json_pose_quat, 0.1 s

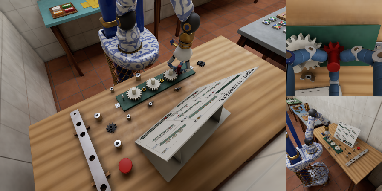R 395 129 885, -1 0 -100, 51 86 0, 24, tips 0 -21 132, 17 9 132, -17 9 132. Base. Camera 771 -299 1423, -51 26 -82, 52 86 -5
{"arm": {"position": [0.395, 0.129, 0.885], "rotation": [0.004, -0.265, -0.964, 0.001], "gripper": 0.024, "thumb": [0.000, -0.021, 0.132], "index": [0.017, 0.009, 0.132], "middle": [-0.017, 0.009, 0.132]}, "base": [0.000, 0.000, 0.000]}

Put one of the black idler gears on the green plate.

{"arm": {"position": [0.395, 0.133, 0.906], "rotation": [0.004, -0.278, -0.961, 0.001], "gripper": 0.030, "thumb": [0.000, -0.023, 0.132], "index": [0.020, 0.011, 0.132], "middle": [-0.020, 0.011, 0.132]}}
